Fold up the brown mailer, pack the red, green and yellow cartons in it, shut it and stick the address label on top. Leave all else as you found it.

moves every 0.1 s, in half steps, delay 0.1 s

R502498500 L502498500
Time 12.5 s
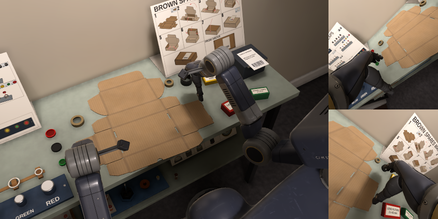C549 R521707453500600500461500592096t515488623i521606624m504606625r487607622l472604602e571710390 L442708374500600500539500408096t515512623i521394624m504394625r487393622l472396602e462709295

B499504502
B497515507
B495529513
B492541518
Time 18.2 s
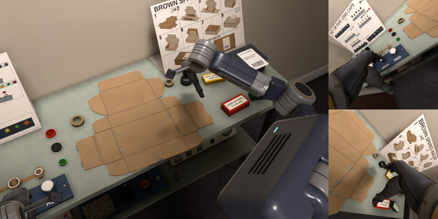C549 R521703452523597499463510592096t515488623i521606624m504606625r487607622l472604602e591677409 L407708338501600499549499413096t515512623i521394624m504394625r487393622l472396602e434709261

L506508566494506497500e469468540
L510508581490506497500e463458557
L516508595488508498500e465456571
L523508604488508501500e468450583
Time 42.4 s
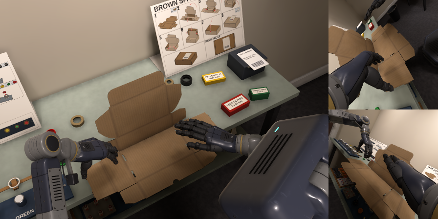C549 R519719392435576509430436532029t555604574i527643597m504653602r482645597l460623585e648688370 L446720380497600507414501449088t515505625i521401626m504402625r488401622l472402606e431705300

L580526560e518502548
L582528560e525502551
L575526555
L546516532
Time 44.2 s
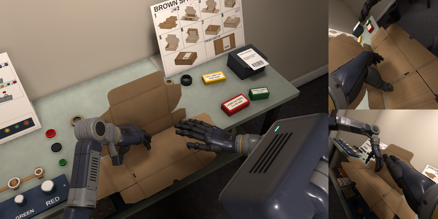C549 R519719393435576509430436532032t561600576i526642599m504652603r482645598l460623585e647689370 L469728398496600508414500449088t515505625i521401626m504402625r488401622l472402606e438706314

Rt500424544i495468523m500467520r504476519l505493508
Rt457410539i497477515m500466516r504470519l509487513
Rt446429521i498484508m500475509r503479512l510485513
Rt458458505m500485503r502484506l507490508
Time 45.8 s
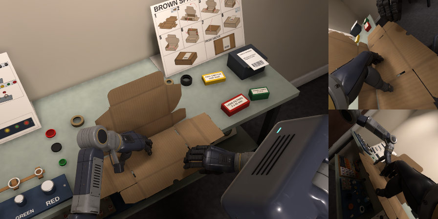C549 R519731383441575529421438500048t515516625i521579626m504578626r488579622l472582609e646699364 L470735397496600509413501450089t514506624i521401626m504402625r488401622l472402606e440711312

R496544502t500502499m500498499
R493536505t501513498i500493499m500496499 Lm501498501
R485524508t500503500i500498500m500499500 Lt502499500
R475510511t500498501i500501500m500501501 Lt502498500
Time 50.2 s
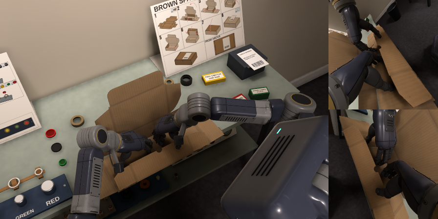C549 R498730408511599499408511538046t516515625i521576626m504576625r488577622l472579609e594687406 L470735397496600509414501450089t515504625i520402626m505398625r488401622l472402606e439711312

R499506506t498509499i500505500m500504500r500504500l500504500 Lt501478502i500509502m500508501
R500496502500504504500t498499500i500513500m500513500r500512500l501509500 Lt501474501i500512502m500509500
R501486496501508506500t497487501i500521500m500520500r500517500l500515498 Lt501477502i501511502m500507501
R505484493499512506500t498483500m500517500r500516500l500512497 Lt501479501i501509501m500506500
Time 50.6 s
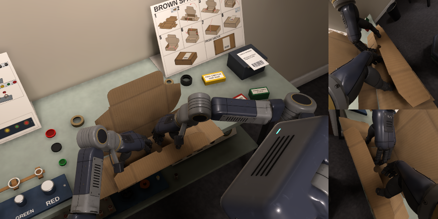C549 R499729407510599499409510540055t515514625i521585626m504584626r488585622l473586609e594687406 L469735397496600508414501450085t514502625i520402626m504403625r488401622l472402606e439711312

R511488491497516506500t498483499r500510500l500508497 Lt501484501i501508501m500502500
R513494490497518504500t498489498l500505498 Lt501488501i501506501m500501500
R513496490494516501500t498493499e504496500 Lt501492501i501505501
R511500493492514497500t499496499e500492502 Lt501495500i501503500m500499500
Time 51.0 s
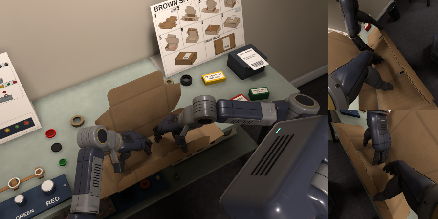C549 R501726405506600495414508550089t514494624i521597626m504598625r488598622l473596607e596688406 L469735397495600508413500450083t514502625i520402626m504404625r488401622l472402606e439711312

R511504495489512493500t500499500 Lt501497500i501502500
R510508497489510491500t500501500 Lt501498500m500498500
R508508499489508489500t500502500 Lt501499500
R508510499487506490500t500503500 Lt501499500i501501500
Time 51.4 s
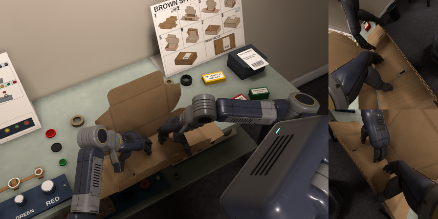C549 R503727403511599487420516557091t514492624i521598626m504598625r488598622l472598605e596687406 L470735397496600508413501450084t514503624i520402625m504404625r488401622l472402606e439711312

R508512499487504490500t500503500 Lt501500500
R506516499491504491500 Li501500500m500498500
R502520500495502495500t501502501
R500524500t501502501 Lt501500500
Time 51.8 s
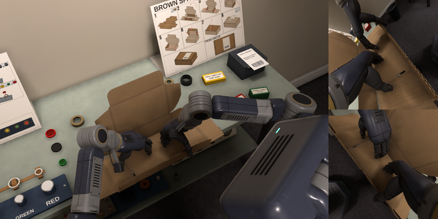C549 R505730403517596478423527558089t515493624i521598626m504598625r488598622l472598605e594688406 L470735397496600508413501450085t514503624i520403625m504403625r488401622l472402606e439711312

R500526502
R500528502t500504501
R502534500
R504534498m499505501
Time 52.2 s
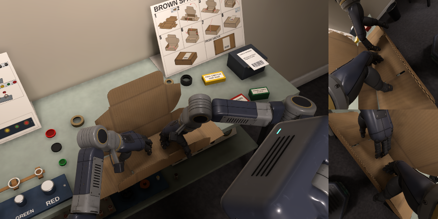C549 R504732403515597480422524558085t515495624i521596626m504594624r488598622l472598605e594690406 L470735397496600509414501450086t514503624i520402625m504403625r488401622l472402606e439711312

Rt499503500i500503499m499507501
Rr500501499 Lt502501501
Rm499509501
Ri501504500m500510502 L498522498
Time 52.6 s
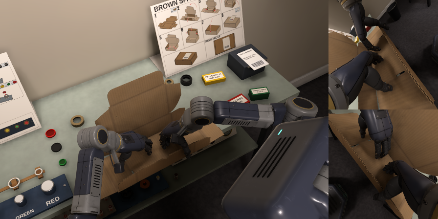C549 R504733403513597482422521559082t515497624i520596625m504593624r488598621l472598605e595691405 L470735397496600509414501450085t513503625i519403625m504402625r488401622l472402606e439711312

Rm500511502 L498510498t502502500i502498501m500498501r500499500
Ri501505499m500512502 L498494500t502504500i502497501m500497501r500497500l500497499
Rt500500501m500513502 L498478500t501505499i502496500m500497500r500496500l500496498
Ri501506499m499515502 L500468502e489480507
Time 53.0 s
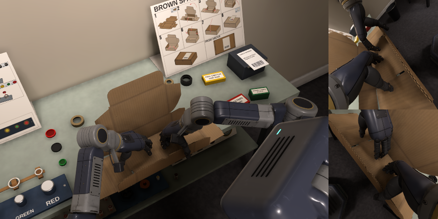C549 R504733403513597482422521559082t515497624i521595626m504593624r488599621l472598605e596691405 L470734397496600508413500450091t515506625i521399626m504400626r488399622l472400605e439711312

Rt500500501i501507499m499516502 L500478502m500498500r500499500
Rt500501500m499517501 Lt500501500
Ri501504499m499518501
Rm499520501
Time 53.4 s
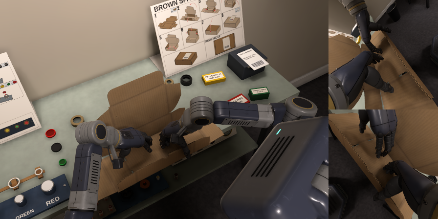C549 R504733403513597482422521559085t515496625i521600625m504592625r488599621l472598605e595691405 L470730397496600508413500450096t515508624i521398626m504397626r488397622l472398604e438708313

Rm499521501
Ri500501500
Ri499497501m500522500
Ri499496501m500523500 L499504504
Rt500500499
Ri500496500m500524499
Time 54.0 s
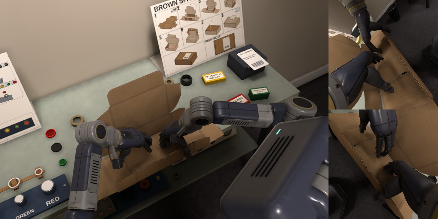C549 R504733403513597482422521559085t515496625i521601625m504592625r488599621l472598605e595690405 L469730397496600508413500450096t515508624i521398626m504397626r488397622l472398604e438708314

Rm500525499
Ri500496500
Rt499499500m500526498 L498496500500498500500t500496500i500502500m500503500r500504500l500503502
Ri500500501 L493472493500488496500t500488500i500510500m500511500r500512500l500509504
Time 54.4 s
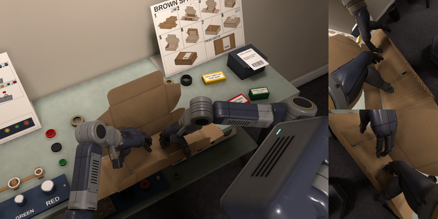C549 R504733403513597482422521559084t515496624i521597625m504593624r488599621l472598605e595690405 L469731397496600508413500450096t515508624i521398626m504397626r488397622l472398604e438708314

Rt499500501i500501500m499526498 L488448483497474492500t500488500m500511500r500512500l500509504
Ri500502500m499526498 L482442470497460488500t500490500i500506499m500511500r500512500l500507503
Rm499526498 L479448462496448484500t500488500i500507499m500512500r500512500l500510502
L481466462494444483500t500488500i500510500m500512500r500512500l500516501
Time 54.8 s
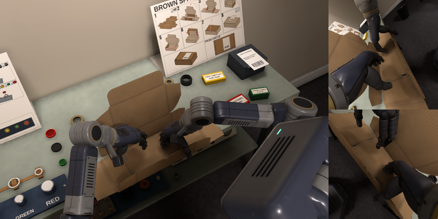C549 R504733403513597482422522559086t515494624i521597625m504594624r488599621l472598605e595690405 L467721393500600506424504435072t515496624i521408626m504409626r488410622l472407608e436708310

Rt500502501i500502500 L486484466494444483500t500489500i500511500m500512500r500512500e500522452
Rm500526498 L490496467494444485500t500491500i500511500r500505500l500504500
Rt500503501 L492504467494446485500t500498500i500510500m500506500r500505500l500503500
Rt501503500 L492508469496446482500t500498500i500505500m500504500
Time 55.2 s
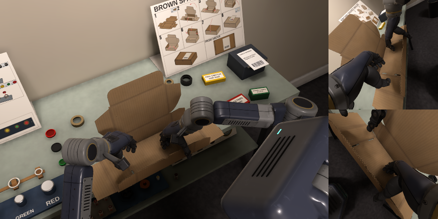C549 R505733403513597482422522559087t514494625i521597626m504595624r488599621l472598605e595690405 L464716383511599505465509407043t515481625i521423626m504424626r488424622l472422609e437715297

L492510469496444482500t500498499m500502499
L492510469494444485500t501485497i500507498m500505498
L494510469494444485500t500497499i500503499m500502499
L494512470494446483500t501491499i500507499m500503500e525526475
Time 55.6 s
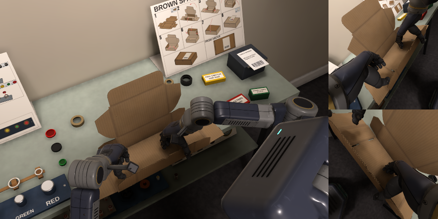C549 R505733403513597482422522559084t515497625i521597626m504595624r488599621l472598605e596690405 L463717377520598508503508400035t515477624i521428625m504428625r488427622l472425609e442721290

L494514470494448485500t499506501i500497501m500498501
Ri500502499 L495520476494454487500
Rm500526497 L500528484497464488500
Rt499500499 L503544494497478494500t500503501
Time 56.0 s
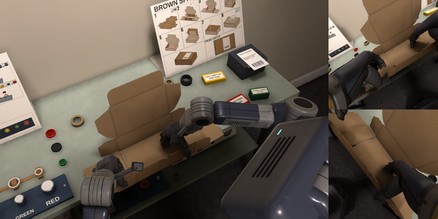C549 R505733403513597482422521559084t516497625i521598625m504595624r488599621l472598605e596690405 L463721369527595515545502411034t515477624i521428625m504428625r488427622l472425609e451730284

L506556503498492498500
Rt499499500 L500552514
L487540522
L471524530
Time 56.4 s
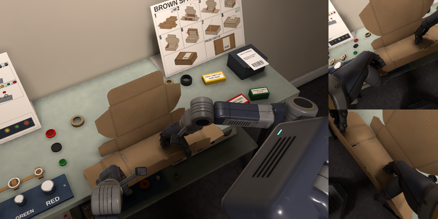C549 R505733403513597482422522559086t515495624i521598625m504595624r488599621l472598605e595690405 L464731370528595517551500414036t515479625i521428625m504428625r488427622l472425609e460735281

Rm501526498 L462508537e465482512
Rm501525498 L466500547e455474524
L477498555502498498500e464476531
Rt500502500 L491496558508498487500
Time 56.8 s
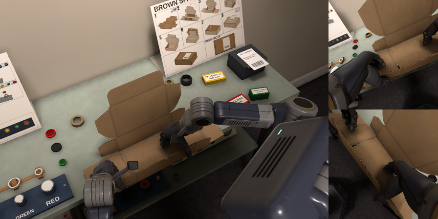C549 R505733403514597482422522559087t515495624i521598625m504595624r488599621l472598605e595690405 L457732379528595516550500414038t515481625i521428625m504428625r488427622l472425609e452730286

R502530502i500501500 L503496554513500478500t500498499
L516494548515504474500t501497499
L530490543515508472500
L540490533512518480500
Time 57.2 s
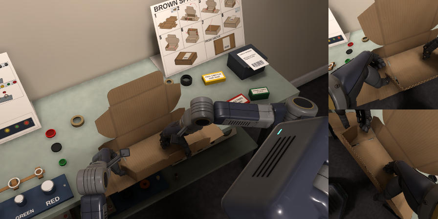C549 R505733403514597482422522559086t515496624i521598625m504595624r488599621l472598605e596690405 L460730390544587524549500413037t514479624i521428625m504428625r488427622l472425609e452730290

Ri500501500 L547492524507526489500t502498500
L548494514501530496500
Rt500500501i500501501m500524499 L549496504500530498500
L546500496500526498500
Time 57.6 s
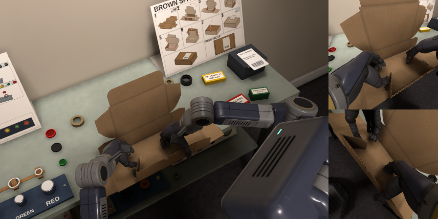C549 R505733403513597482422522559086t515496624i521598625m504595624r488599621l472598605e596690405 L471728393554582517530500405034t515477624i521428625m504428625r488427622l472425609e450728294

Ri500501500 L539502491500520500500t501501501
L521502493500510500500t501502501
Rt500503500m500524498 L506502499e496498497
Ri500501499
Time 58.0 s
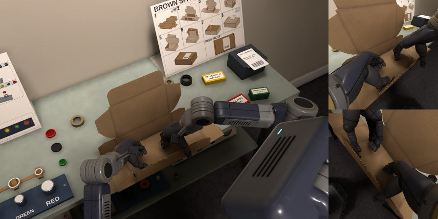C549 R505733403513597482422522559088t515493624i521598626m504595624r488599621l472598605e596690405 L477727392556582511519500402034t515477624i521428625m504428625r488427622l472425609e451728295

Rt500504500 Lt502503500
hold
L479504509500490500500
L453504514500478500500
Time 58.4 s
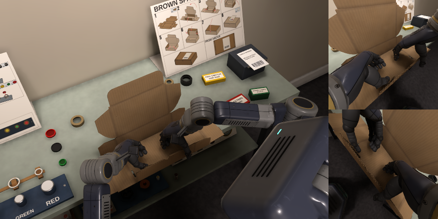C549 R505733403513597482422522559085t516496624i521598625m504595624r488599621l472598605e596690405 L477728392556582511519500402036t516478624i521428625m504428625r488427622l472425609e450728294

Rt499502501 L439506510500468500500t500502500
Rt499501501 L437508500500466500500
L438502488499472504500t499500500
L433490476495480509500t499499500
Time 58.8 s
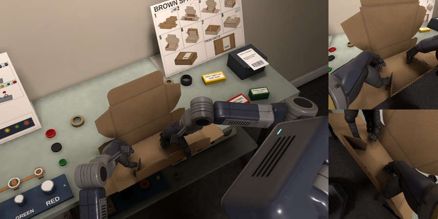C549 R505733403513597482422522559085t515496625i521598625m504595624r488599621l472598605e596690405 L466728393553582522539500408037t516480624i521428625m504428625r488427622l472425609e452729292

L430482471493488511500e472484485
Re492500501 L428480469492490513500e466476486
L428490487490494515500
L429504513490496515500
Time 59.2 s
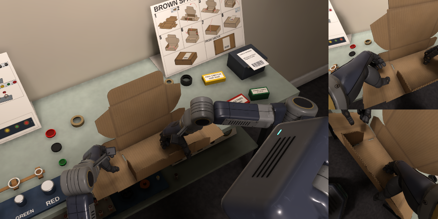C549 R505733403514597482422522559086t515496625i521598625m504595624r488599621l472598605e596690406 L451725386543587525550500413037t515479624i521428625m504428625r488427622l472425609e448727288

Rt500501499 L430514533490498515500
L431520543490500517500
L446526551492500513500
Ri500501500 L469528558495500509500
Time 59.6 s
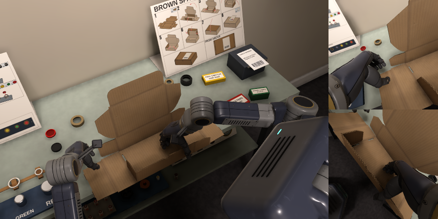C549 R505733403514597482422522559084t515497624i521598625m504595624r488599621l472598605e596689406 L433728393531594518551500414036t515479624i521428625m504428625r488427622l472425609e439718295

Rt499500500 L501528554
Rt499499500 L530524543
L547518524e509508509
L549512506
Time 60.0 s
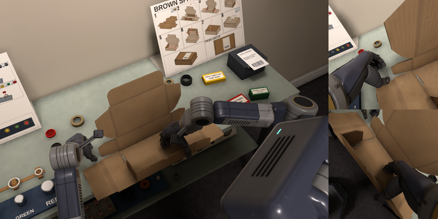C549 R505733403513597482422522559085t515496624i521598625m504595624r488599621l472598605e596689406 L435733402528595516551499414036t515479624i521428625m504428625r488427622l472425609e440717301

L540508485
Rt500501501 L530504466
L525498457
L525492457
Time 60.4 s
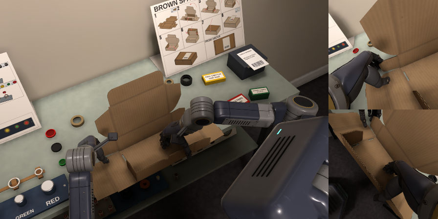C549 R505733403513597482422522559086t515495624i521598625m504595624r488599621l472598605e596689406 L443733397528595517551500414037t515479624i521428625m504427625r488427622l472425609e444722296

L531490462501500496500
L538492469503500492500
Rm499525498 L544492480508500483500e522520479
Ri499501500 L546492494513500476500i500502500
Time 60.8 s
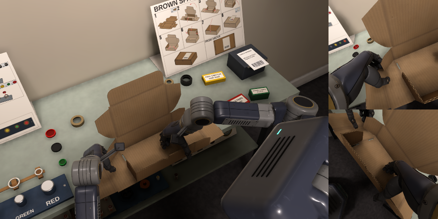C549 R505733403513597482422522559086t515495624i521598625m504595624r488599621l472598605e596689406 L450731390530593519551501414037t515479624i521426626m504427625r488427622l472425609e447726292

Rt500502500 L543490507515498476500i500503499
L543490519517492478500
Rm500525498 L540496527517482488500
L534500532514474500500
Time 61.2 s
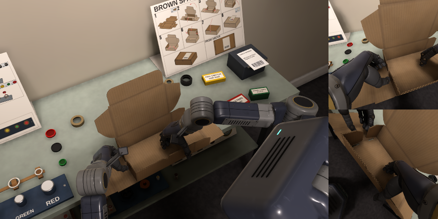C549 R505733403513597482422522559085t515496624i521598626m504595624r488599621l472598605e596690406 L462728391545583533556502417036t515479624i521429625m504427625r488427622l472425609e456733289

Ri500502500 L529502537515472508500
Rt500501500 L523506539513474510500i500499501
L517508542511476511500
L511510543511478509500
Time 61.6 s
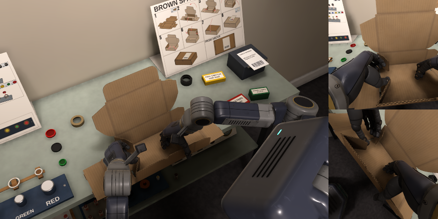C549 R505733403513597482422522559085t515497624i521598626m504595624r488599621l472598605e596690406 L467728399532581549571514431036t515479624i521429625m504427625r488427622l472425609e464736292

Rt500500501 L506508530507486505500
Rm501525498 L502506514i500498500
Rt501500500i500502499
Rt500501500 L496502502500500500500
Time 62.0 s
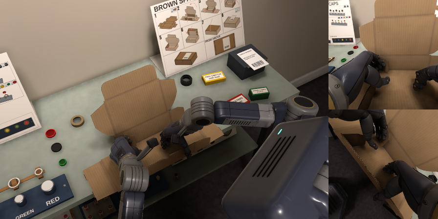C549 R505733403513597482422522559086t515495625i521598626m504595624r488599621l472598605e596690406 L469729404525580555576519438036t515479624i521429625m504427625r488427622l472425609e465736294

Rt500501500i500501499 Li501498500
hold
hold
L497504504
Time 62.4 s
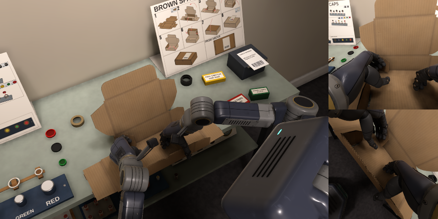C549 R505733403513597482422522559086t515495625i521599625m505595624r488599621l472598605e596689406 L468729404525580555576520438037t515479624i521428625m504427625r488427622l472425609e465736294

Ri500499500m500525498
hold
Rm499525498 Li499499501
hold
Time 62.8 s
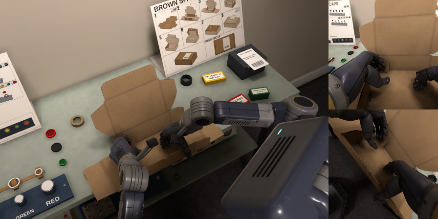C549 R505733403514597482422522559086t515495625i521598625m505595624r488599621l472598605e596689406 L468729405525579555576520438037t515479624i522427625m504427625r488427622l472425609e465736294

Rt499501499 L500496500i499500500l500501500
L503472494
L507450489e474484517
Ri500500501 L508444485e469480522
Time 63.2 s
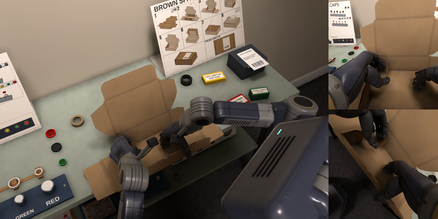C549 R505733403514597482422522559085t515496624i521598625m504595624r488599621l472598605e595689406 L469726404525579555576520438036t515479624i521428625m504427625r488427622l472425609e464736295

L500450482498502498500i501500500
L479464474493512495500
Rt500500501 L457480465489522493500
L442492457487528492500
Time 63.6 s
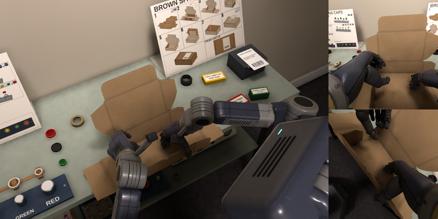C549 R505733403513597482422522559085t515496624i521598626m504595624r488599621l472598605e596689406 L467714397530581551572516433036t515479624i521428625m504427625r488427622l472426609e456731296

L436498454487530490500
L438500455489532491500
Ri501500499 L446500458496532497500
L461504461509532505500e497502460
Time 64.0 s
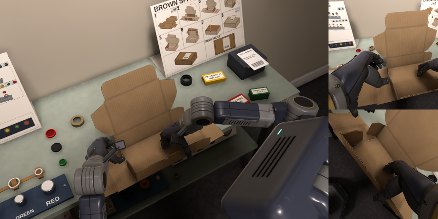C549 R505733403513597482422522559087t515494624i521598626m504595624r488599621l472598605e596690406 L456714387543582537558507419036t515479624i521428625m504427625r488427622l472426609e451729291

L473508465522534515500
Rt500502501 L484512468531534522500
L488512469537534526500
Ri499500500 L490514471540534527500
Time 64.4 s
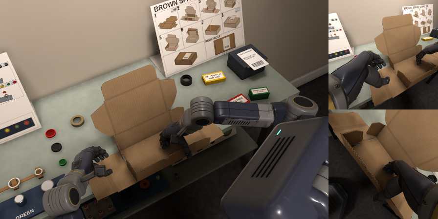C549 R505733403514597482422522559087t515494624i522598625m504595624r488599621l472598605e596690406 L450715379544581538534524409036t515479624i521428625m504427625r488427622l472426609e455732282

Rt500503500 L490514471540534527500
L488516469540534527500
L488516469540534527500
L488518471539532525500
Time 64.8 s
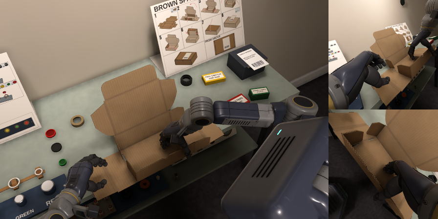C549 R505733403514597482422522559084t515497625i521598625m504595624r488599621l472598605e595689406 L447717371539575554499559419036t515479624i521428625m504427625r488427622l472426609e468738277

Ri500500501 L488522471535530524500
L488528471531528522500
Rt500499500 L488538469524522517500
L488556467513512510500
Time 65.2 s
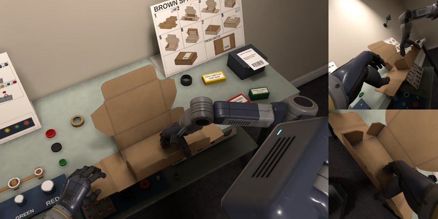C549 R505733403514597482422522559084t515497625i521598626m504595624r488599621l472598605e596689406 L445721365539567563474574438036t515479624i521428625m504427625r488427622l472426609e470739277

Ri501501500 L490568471505506505500
L490568485
L492560503
Ri501501499 L499538522e496498499
